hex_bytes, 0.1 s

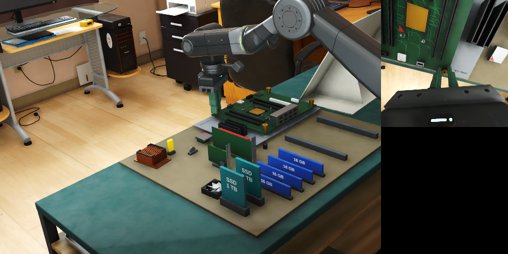R 18 623 1425, 0 100 0, -44 0 -90, 14. Base. Camera 670, -4 43 90, 100 10 0

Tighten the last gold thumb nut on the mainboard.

800800800800800800BC2800800800
